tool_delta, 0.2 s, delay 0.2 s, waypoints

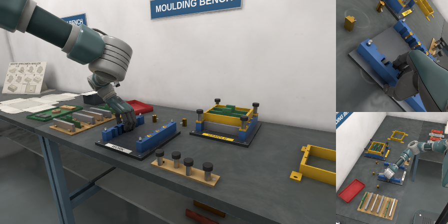R -193 318 807, -4 100 0, 94 4 -33, 33, tips 15 25 124, 20 75 125, 4 71 125, -13 69 122, -28 71 109. Base. Camera 347, -1 30 95, 100 3 0

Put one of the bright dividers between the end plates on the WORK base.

R499499481500500500512t500494500i502507500m500503500r500506500l500505500 B501500500
